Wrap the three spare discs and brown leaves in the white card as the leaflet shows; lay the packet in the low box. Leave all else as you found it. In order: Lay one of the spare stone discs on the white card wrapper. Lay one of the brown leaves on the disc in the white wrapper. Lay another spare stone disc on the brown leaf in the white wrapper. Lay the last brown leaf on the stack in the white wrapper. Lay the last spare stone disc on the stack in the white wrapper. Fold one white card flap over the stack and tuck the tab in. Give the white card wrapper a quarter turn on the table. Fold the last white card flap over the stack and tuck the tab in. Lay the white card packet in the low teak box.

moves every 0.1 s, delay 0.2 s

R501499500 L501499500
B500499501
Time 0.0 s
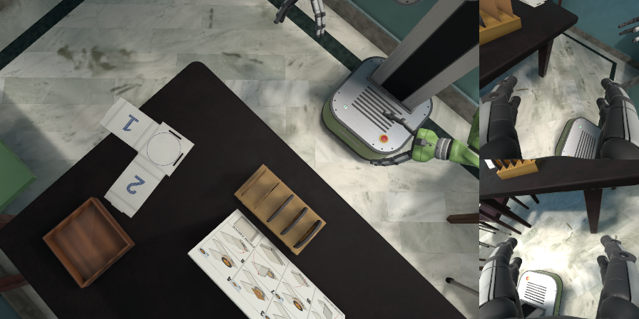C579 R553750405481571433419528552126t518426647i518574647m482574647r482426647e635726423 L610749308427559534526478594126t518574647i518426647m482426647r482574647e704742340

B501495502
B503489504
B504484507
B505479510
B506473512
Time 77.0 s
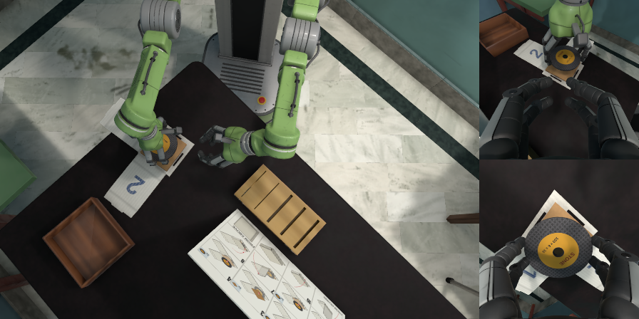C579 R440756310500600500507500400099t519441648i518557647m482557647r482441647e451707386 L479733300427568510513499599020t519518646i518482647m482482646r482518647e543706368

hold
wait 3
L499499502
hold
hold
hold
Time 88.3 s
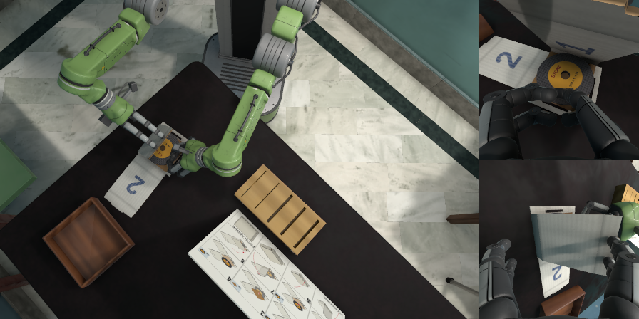C579 R430750318544584467566445449126t518419642i518581643m482582642r482419643e439717404 L449765304430568522530500595000t500497645i518489608m482489608r482511608e526712359

Rm500499501 L517498489t500504502
L514505491t501501501
L507510496
L502512500t501497499
R501500501500500501500 L500514503t500496499
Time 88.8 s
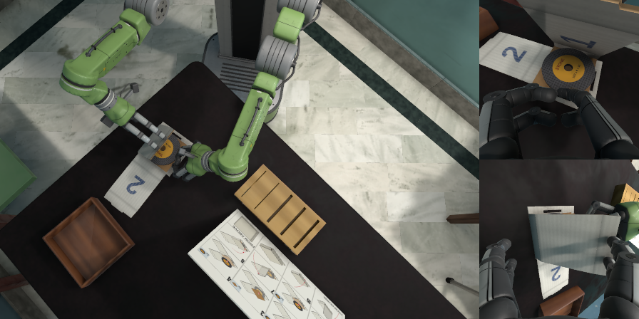C579 R430750318544583466566445449126t518419642i518581643m482581642r482419643e439717405 L454766300430568522530500595000t500502647i518489608m482489608r482511608e528710356

R503502498501500502500 L499517503t498498499
R506505494503500503500 L499518503t497500500
R510508491505500506500 Lt497503502
R512510489507500509500 L500516503t495505503
R512509490508500511500 Lt497505502
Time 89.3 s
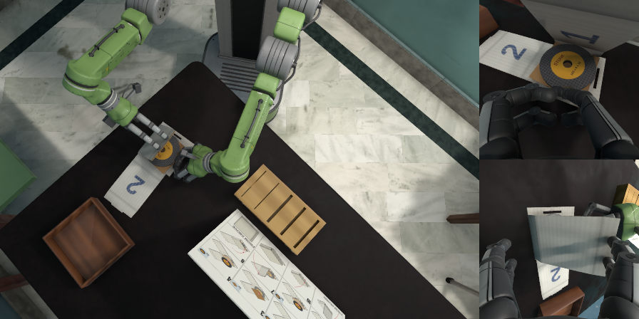C579 R432751317541586469568449448126t518419642i518581642m482581643r482419643e441716402 L454768300429568521530501595000t504494643i518489608m482489608r482511608e528711356

R511505495508500512500 Lt497505502
R508503498506500509500m500500499
R505502498504500506500 L500502503
Rm500501499 L500500503t498505502
L501497502t499506502
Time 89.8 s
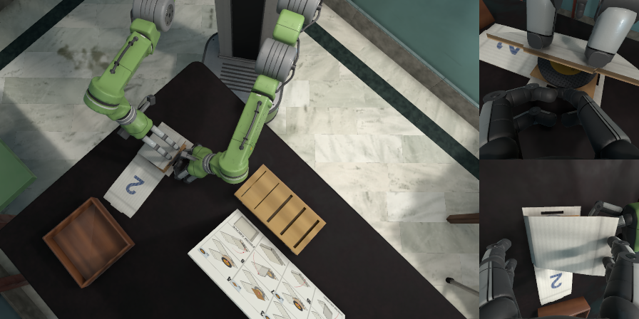C579 R437755313525595481575468442126t518419642i518581642m482581642r482419643e445714396 L453771300430568522530500595000t500497646i518489608m482489608r482511608e527711356

L507495501t499507502
R501499501500500501500 L516494498t500502500
R503501500501500502500 L528490494t501501500
R505504499503500504500i500499500 L537485491t501500500
R507509497505500507500 L540478490t501500500
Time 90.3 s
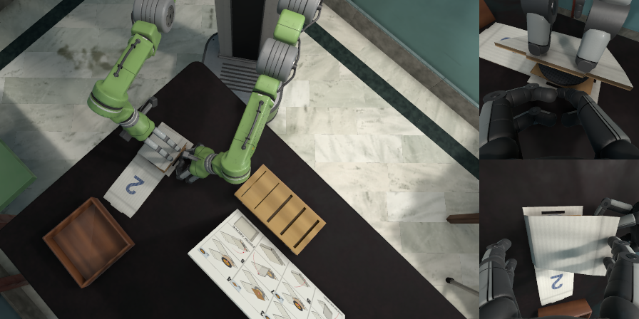C579 R437756313523596482576471442126t518419642i518582642m482581642r482419643e445714396 L458769299430568522530500595000t499501647i518489608m482489608r482511608e531711356

R508512495506500510500 L539471490t501499500
R508514496507500511500m500500501 L534467491
R507512497507500511500 L529466493
R505509498506500508500 L519473496
R503505499504500505500 L511483499
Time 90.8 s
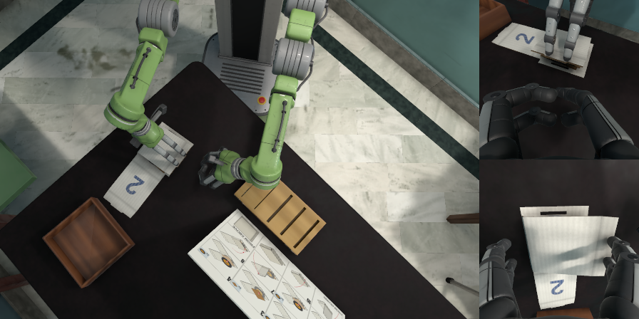C579 R440762311509599493579489440126t518419642i518581642m482582642r482419643e450713389 L477755293430568522530500595000t500501647i518489608m482489608r482511608e540706354

R501502500 L506491500
R501501501500500502500 L503495501
R501500501500500501500
hold
Rm500500499 L500499501
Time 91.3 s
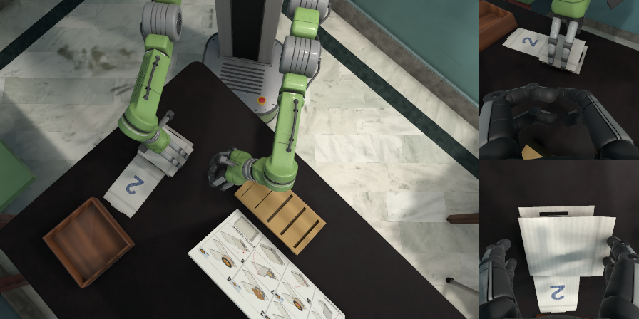C579 R441764310501600498580498439126t518419642i518581642m482581643r482419643e451712387 L482748291430568522530500595000t500500647i518489608m482489608r482511608e542703354

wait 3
Ri500501500m500501500
hold
R499500502 L500500502
hold
hold
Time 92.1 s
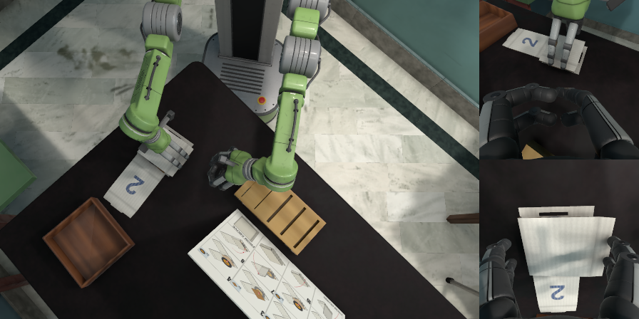C579 R441764310502600499580498439126t518419642i518582642m482582642r482419643e451712387 L482748291430568522530500595000t500500647i518489608m482489608r482511608e541703354

R500500501
Ri500499501
hold
Rm500499501
R500500501
R499502501m500499500
R498504501i500499500
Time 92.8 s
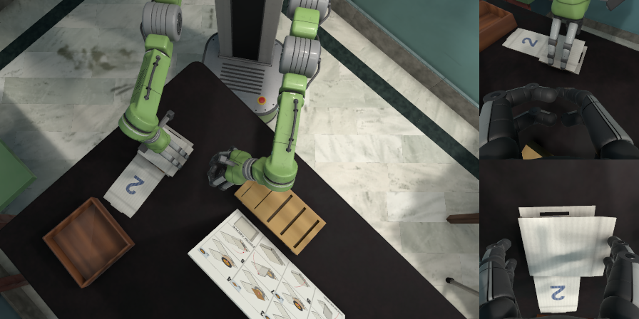C579 R441764310502600499580498440126t518419642i518582643m482582642r482419643e451712387 L482749291430568522530500595000t500500647i518489608m482489608r482511608e541703354

R497506502500500501500i500498500
R496508503501500502500
R496509505i500497501m500501500r500501501
R495508505501500502500t500504503i500491505m500494504r500506503
R494509505502500502500i500488506m500488506
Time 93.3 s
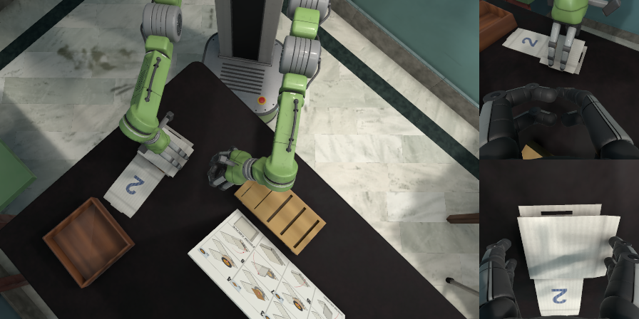C579 R439767311501600499580499440126t518419642i518584640m482584641r482419643e451714387 L482749291430568522530500595000t500500647i518489608m482489608r482511608e541703354

R495509506t500504503m500491505r500506503 L499499501
R496508505t500503502i500497502m500495503r500504502 L499499501
Rt500503501i500501500m500498501r500503501
Rt500503501
R499504503t500503500
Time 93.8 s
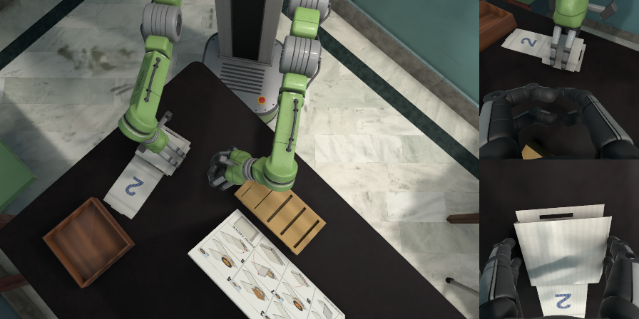C579 R437770312500600500580499440126t518424646i518582643m482583642r482426646e450715388 L482749292430568522530500595000t500500647i518489608m482489608r482511608e541703354

Rt500499499i500495502m500495502r500501500
R500502502t500503501i500486506m500486506r500510503
R499501502501500501500
R499500503
R499499503500500500500r500506502
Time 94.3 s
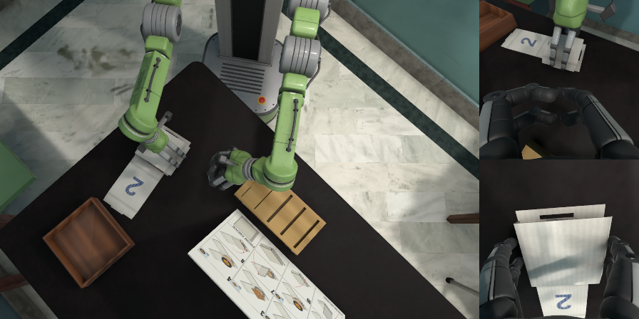C579 R437770312500600499580499440126t518428647i518577645m482579644r482432648e450715388 L482749292430568522530500595000t500500647i518489608m482489608r482511608e541703354

Ri500493502m500492503
Rt500502500i500492502m500491503r500508502
Rt500503501i500491503m500490504r500510503
Rt500504501i500490503m500489503r500512503
Rt500505502i500489504m500488504r500513504
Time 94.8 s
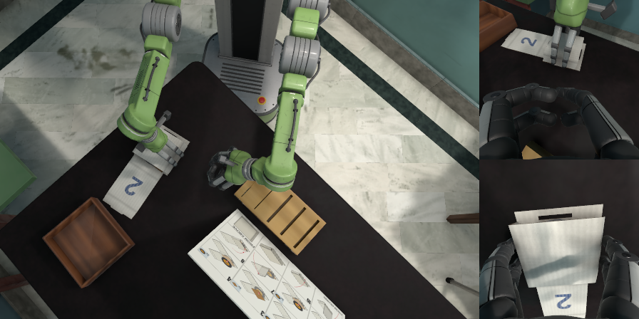C579 R437770312501600499580499440126t518429647i518573646m482575646r482432648e450715389 L481749292430568522530500595000t500500647i518489608m482489608r482511608e541703354

Rt500506502i500488504m500487504r500515503
Rt500502500i500494502m500493502r500509502
R500499502500500499500t500499500i500498501m500497501r500504501
R500499502498500498500t500498499i500499500m500499501r500502501
R500498502497500497500t500497499i500501499m500500501r500501500
R500497502498500497500i500501499m500499500r500501500
R500498502499500497500t500501500i500495502m500494502r500505501
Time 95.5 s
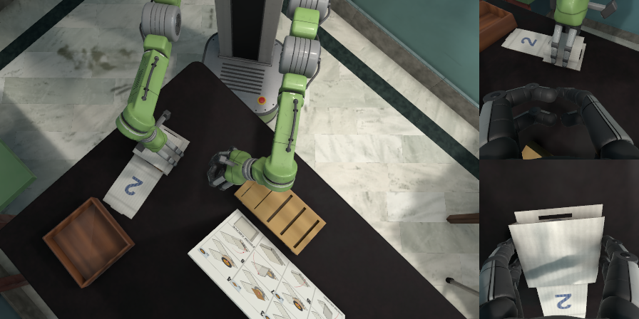C579 R437769312503600497580496440126t518428647i518575646m482577645r482431648e449716390 L481749291430568522530500595000t500500647i518489608m482489608r482511608e541703354

R500499501i500496502r500496499
Rt500501500m500494502
Rt500501500m500501500
Rt500505502i500492503m500491504r500506502
Rt500508503i500488504m500487505r500511503
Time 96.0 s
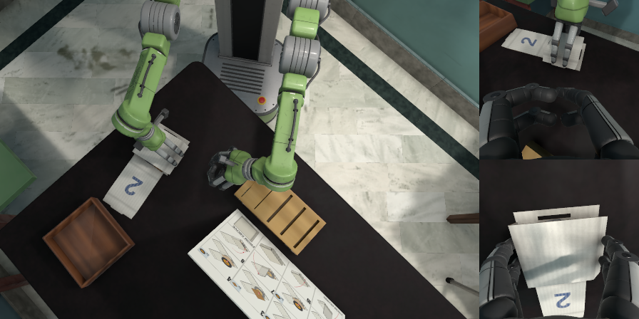C579 R437769312506600496580493440126t518427646i518574646m482575645r482428647e449716390 L482749292430568522530500595000t500500647i518489608m482489608r482511608e541703354

Rm500487504
hold
R500500501500500501500t500508502i500490503m500488503r500509502
R501501501501500502500t500509503i500489503m500487504r500511503
R501502501502500503500t500510502i500487503m500485504r500512503
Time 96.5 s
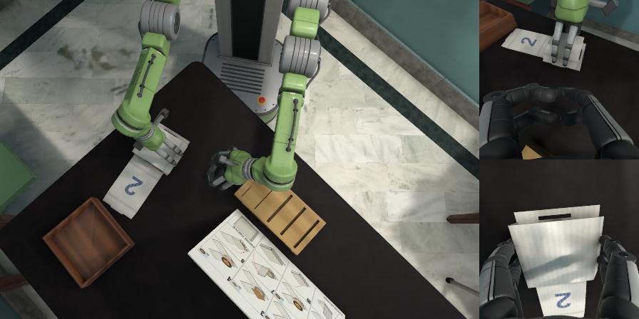C579 R437769312506600496580493440126t518429647i518571647m482572647r482431648e449716390 L481749292430568522530500595000t500500647i518489608m482489608r482511608e541703354

R501502500502500503500t500511502i500486503m500484504r500513503
R501503501502500503500t500512503i500484504m500482505r500515504
R501503501502501503500t500512503i500482504m500480504r500517503
R501504501t500513503i500480504m500478505r500518503
R501505501502500503500t500515503i500479504m500477505r500520503
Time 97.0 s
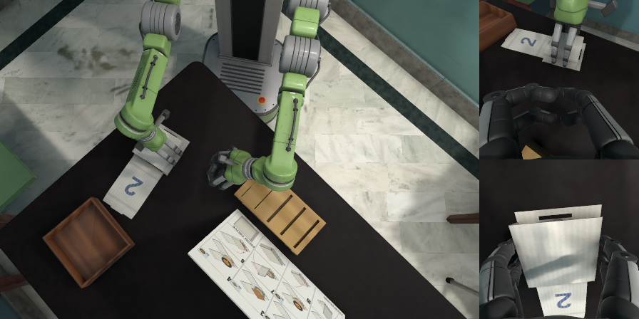C579 R437769312503600498580497440124t518431647i518570647m482572647r482433648e449715389 L481748292430568522530500595000t500500647i518489608m482489608r482511608e541703354

Rt500516504i500477505m500475506r500521504
R501505501503500503500t500517504i500475505m500473506r500523504
Rt500518504i500473505m500472506r500525504
Rm500471506
R501506501502501503500t500508502i500487504m500487504r500512503
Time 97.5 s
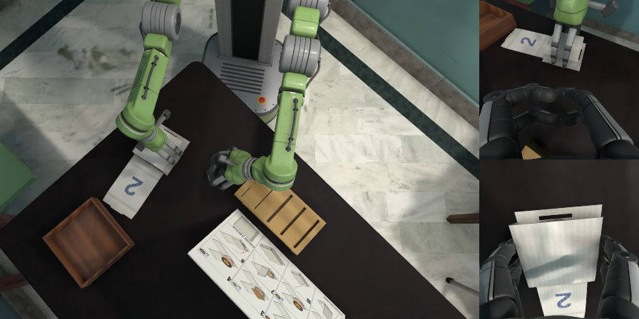C579 R437769312502600499580498440123t518431647i518570647m482572647r482433648e450715388 L481748292430568522530500595000t500500647i518489608m482489608r482511608e541703353

Rt500499500i500501500m500501500r500499500
hold
Rt500499500i500501500m500501500r500499500
Rt500499500i500500501m500501500r500499500
Rt500499500i500500501r500499500
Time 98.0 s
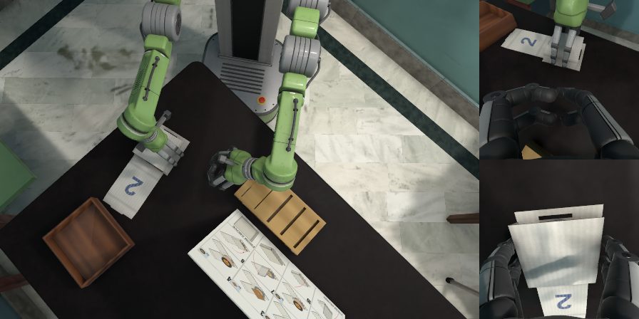C579 R437770312500600499580499440126t518428647i518574646m482576645r482430648e450715388 L481749291430568522530500595000t500500647i518489608m482489608r482511608e541703353

Rt500500501
Rr500500501
Rm500498501
R500501502i500497501m500497501
hold
Rt500502501i500496501r500502500
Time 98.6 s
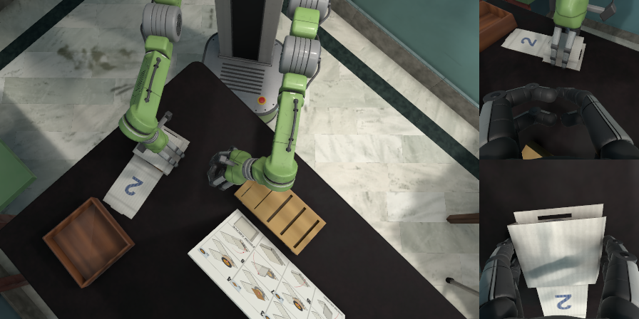C579 R437770312499600500580500439126t518426647i518576646m482577645r482428648e450715388 L482749292430568522530500595000t500500647i518489608m482489608r482511608e541703354

Rm500497501
Rm500496501
Rm500496502
Ri500496502
Rt500503501i500495502m500496502
Rm500495502
hold
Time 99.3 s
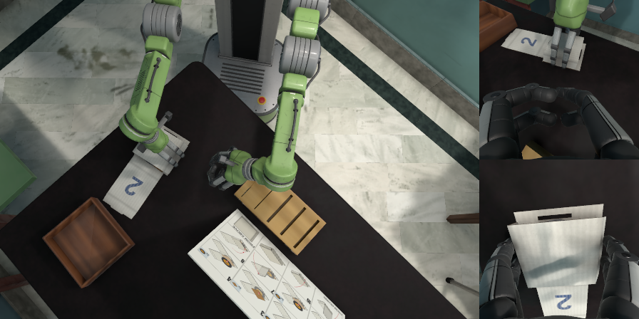C579 R437770312499600500580501439126t518426647i518576646m482577645r482429648e450715388 L482749292430568522530500595000t500500647i518489608m482489608r482511608e541703354

Ri500495502m500495502r500501501
Ri500495502
Rt500504501i500494502m500493503r500504501
R499501502500499500500t500508502i500488504m500488504r500511503
R499501501500497500500t500512503i500482505m500481506r500517504
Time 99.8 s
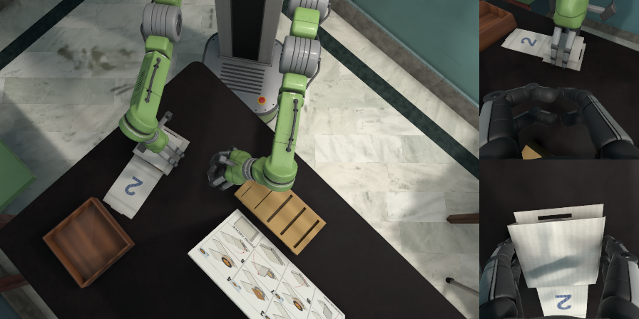C579 R437770312499600500580501439126t518427647i518575646m482577645r482429648e450715388 L482749292430568522530500595000t500500647i518489608m482489608r482511608e541703354

R498500500500496500500t500510503i500484505m500483505r500514503
R498500499500496499500t500507502i500487504m500486504r500510502
R499500499500497499500t500505502i500490504m500489504r500507502
R499499500500498499500t500504501i500493503m500492503r500505502
R499499501499498499500t500503501i500495502m500495502r500503501
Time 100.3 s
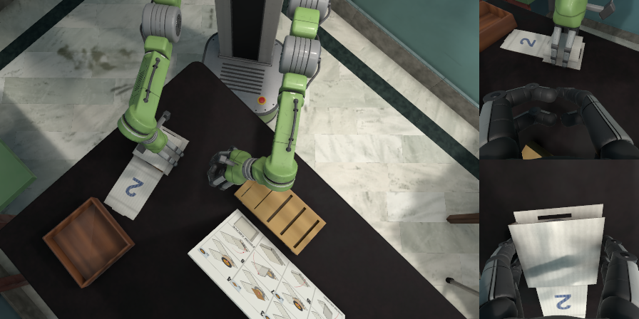C579 R437770311500600500582499443126t519429648i518573647m482574646r482431648e450715387 L482748292430568522530500595000t500500647i518489608m482489608r482511608e541703354

R500498501498499498500t500502501i500497501m500496502r500502501
R500497501497500497500r500503501
R500498501498500497500m500496501
Rt499505501i500495501m500494501r500506501
R500499501i500494502m500493502r500507502
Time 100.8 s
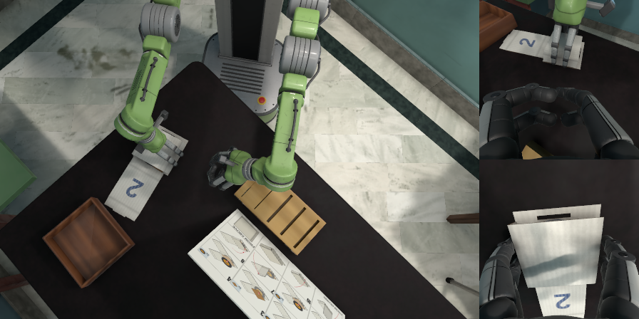C579 R436769311504600497583495445126t519427647i518574647m482575646r482430648e449715389 L481749292430568522530500595000t500500647i518489608m482489608r482511608e541703354

Rt500507502i500492503m500491503r500509503
Rt500510503i500485504m500485505r500515504
Rt500515504i500478505m500478506r500522505
Rt500516504i500479505m500478506r500523505
Rt500513503i500483504m500481505r500520504
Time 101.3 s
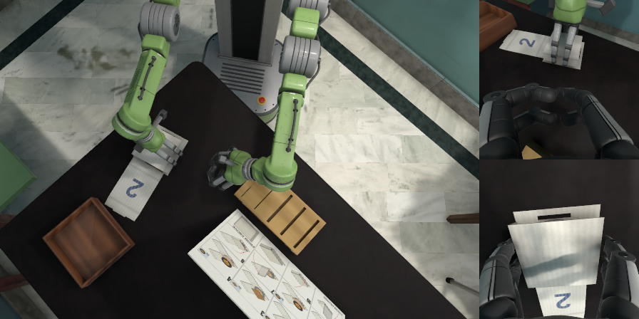C579 R436769311504600497583495445123t518431648i518569648m482572647r482433649e449715389 L481749292430568522530500595000t500500647i518489608m482489608r482511608e541703354

Rt500512503i500486503m500484504r500518503
Rt500511503i500487503m500485504r500517503
Rt500510503i500489503m500487504r500514503
Rt500508502i500491502m500489503r500512502
Rt500507502i500493502m500491503r500510502
Rt500506502i500494502m500492502r500509502
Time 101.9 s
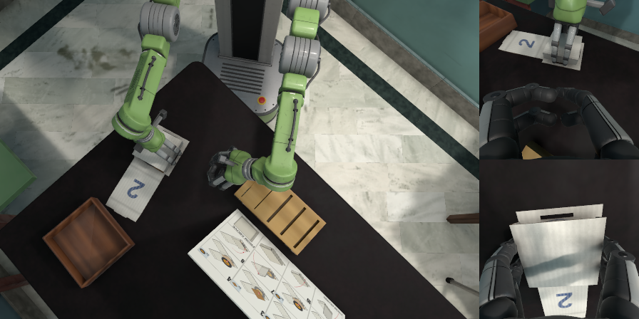C579 R436769311504600497583495445121t519431648i518568648m482571647r482434649e449715389 L481749292430568522530500595000t500500647i518489608m482489608r482511608e541703354

Ri500495502m500493502r500508502
Rt500505502i500495502m500494502r500507502
Rr500506502
Rt500506502i500493502m500492503r500508502
Rt500509502i500489503m500487504r500512503
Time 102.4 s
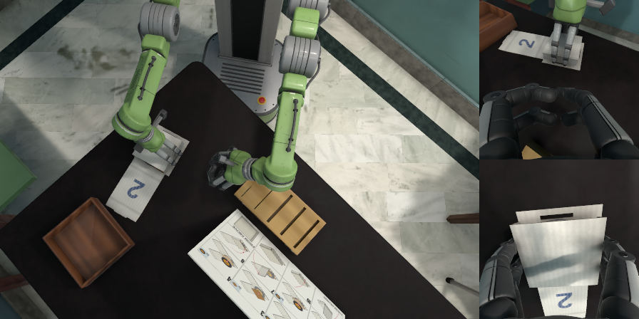C579 R436769311505600497583495445123t519431648i518570648m482572647r482434649e449715389 L481749292430568522530500595000t500500647i518489608m482489608r482511608e541703354

Rt500513503i500484504m500482505r500518504
Rt500507502i500491503m500490503r500510503
Rt500500501i500499500m500499500r500501500
Rt500499500i500501500m500501500r500500499
R501500501t500501500
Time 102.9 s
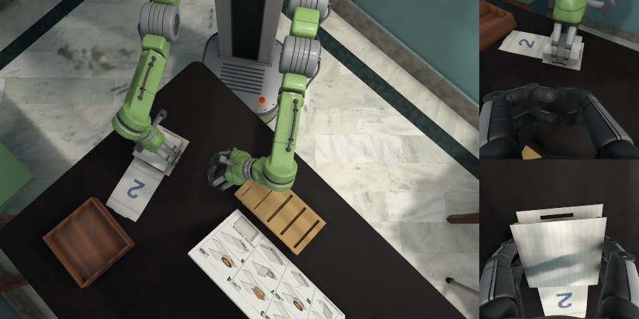C579 R436769311504600497583495445122t519431648i518569648m482572647r482434649e449715389 L481749292430568522530500595000t500500647i518489608m482489608r482511608e541703354

R501500501500500501500r500501500
R501501501i500497501m500497501
R500501501501500502500r500502501
R500501501502500502500i500496501m500496501
R501501501502500502500t500502501i500495501m500496501
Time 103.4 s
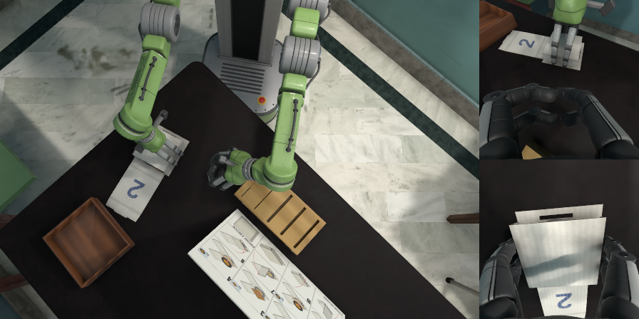C579 R437769311503600497583496445126t519430648i518573647m482574646r482432648e449715388 L481749292430568522530500595000t500500647i518489608m482489608r482511608e541703354

R501501501501500503500m500495501r500503501
R500501501t500503501i500495501
R500501501501500501500i500495502r500504502
R500501502501500501500t500504501i500494502m500495502
Rm500494502
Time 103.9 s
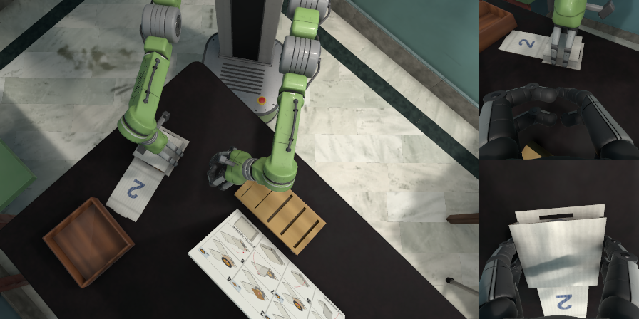C579 R437770311500600500583500445126t519430648i518572647m482574646r482432648e450715387 L482748292430568522530500595000t500500647i518489608m482489608r482511608e541703354

Rr500505501
Ri500493503m500493503
hold
Ri500492502m500489503r500502500
Rt500508502i500483504m500481505r500511503
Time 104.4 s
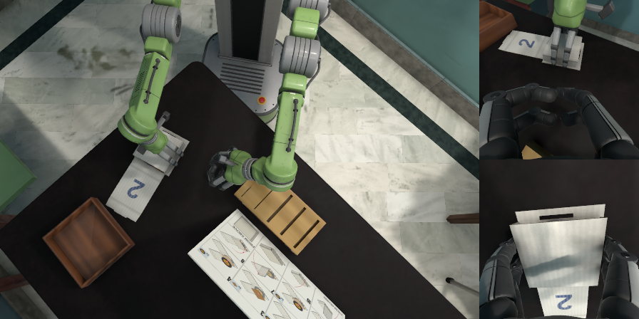C579 R437770311500600500583500445125t519431648i518572647m482574646r482433649e450715387 L481749292430568522530500595000t500500647i518489608m482489608r482511608e541703354

Rt500516503i500474505m500472506r500522504
Rm500474505r500524504
Rt500524504i500469504m500466505r500535504
Rt500529503i500461503m500458503r500542502
Rt500528503m500459503
Rt500526503i500463503m500460503r500539502
Rt500523504i500466504m500464504r500535503
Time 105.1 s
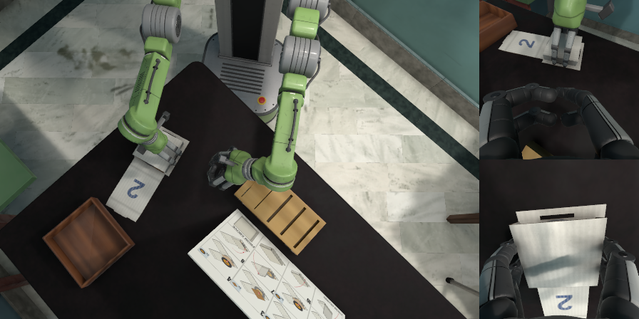C579 R437770311499600500583501445118t519432648i518567648m482568647r482435649e450715387 L481749292430568522530500595000t500500647i518489608m482489608r482511608e541703354

Rt500521504i500470504m500467505r500531504
R500501501t500519504i500472504m500470505r500529504
R500501501501500501500t500519504i500475504m500472505r500527504
Rt500518504i500476504m500473505r500527504
Rm500474505
Ri500476504
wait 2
Rt500511502i500485503m500484503r500516503
Rt500502501i500497501m500497501r500503501
Rt500499500i500501500m500501500r500499500
Rt500498501i500501501m500501501r500499501
Rt500499500i500501501m500501501r500499500
Rt500499500i500501500m500501500r500498499
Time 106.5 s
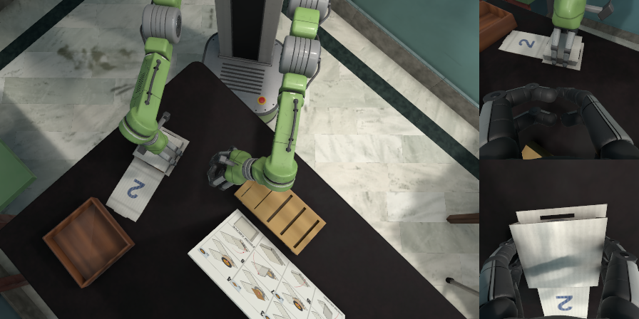C579 R437770311498600501583502445126t519429648i518570648m482573647r482432649e450715387 L482749292430568522530500595000t500500647i518489608m482489608r482511608e541703354

Rt500498500i500502500m500501500r500498499
Ri500502499
Rr500500501
Rr500501501
hold
Rt500501500
hold
hold
Rm500499500
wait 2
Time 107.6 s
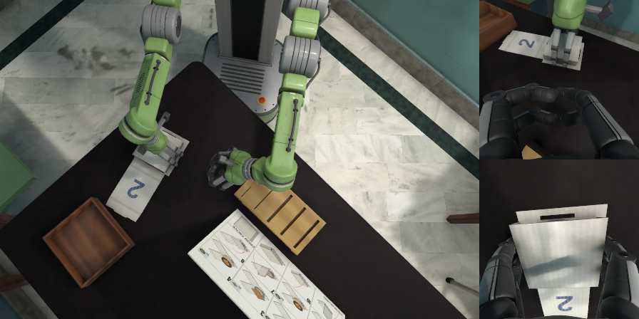C579 R436771311498600501583502445126t519427648i518572647m482574646r482431649e450715387 L481749292430568522530500595000t500500647i518489608m482489608r482511608e541703354

hold
Rt500503499i500497499m500495500r500500498
Rt500509499i500491499m500494500r500506498
Ri500496500m500499500
R500499502t500498499i500499500m500499500r500498499
Rt500509503i500481504m500479505r500514504
Rt500521504i500461504m500459505r500533504
R500499502t500534503i500450500m500448501r500549500
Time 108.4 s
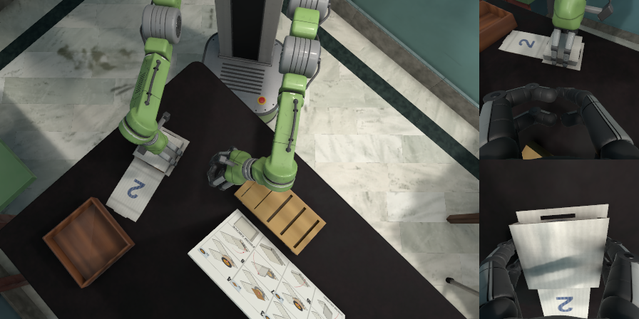C579 R436771311499600501583502445121t519431646i518569646m482571646r482433647e450715387 L481749291430568522530500595000t500500647i518489608m482489608r482511608e541703354

Rt500534503i500451500m500450501r500549500
R501500503500502500500
R503500505500506500500
R505500505500510500500
R506500505500514500500
